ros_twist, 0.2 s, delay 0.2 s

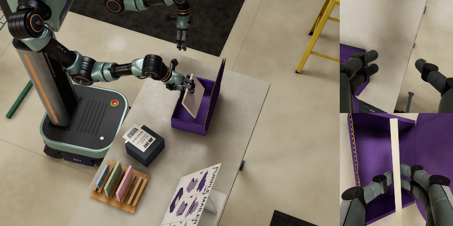R 649 -154 143, 55 21 -81, 83 -4 55, 4, tips 0 -11 145, 12 10 147, -12 10 147. L 570 108 108, 10 -32 -94, 4 95 -31, 56, tips 0 37 146, 12 -35 147, -12 -35 147. Base. Camera 886 -1204 1767, -15 49 -86, 97 24 -3

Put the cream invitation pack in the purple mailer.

right_twist: {linear: {x: 0.049, y: -0.003, z: -0.078}, angular: {x: -0.02, y: -0.03, z: -0.04}}
right_gripper: {position: 0.000}
right_thumb: {thumb_x: 0.000, thumb_y: 0.000, thumb_z: 0.000}
right_index: {index_x: 0.000, index_y: 0.000, index_z: 0.000}
right_middle: {middle_x: 0.000, middle_y: 0.000, middle_z: 0.000}
left_twist: {linear: {x: 0.000, y: 0.000, z: 0.000}, angular: {x: 0.00, y: 0.00, z: 0.00}}
left_gripper: {position: 0.055}
left_thumb: {thumb_x: 0.000, thumb_y: 0.000, thumb_z: 0.000}
left_index: {index_x: 0.000, index_y: 0.000, index_z: 0.000}
left_middle: {middle_x: 0.000, middle_y: 0.000, middle_z: 0.000}
cmd_vel: {linear: {x: 0.000, y: 0.000}, angular: {z: 0.00}}
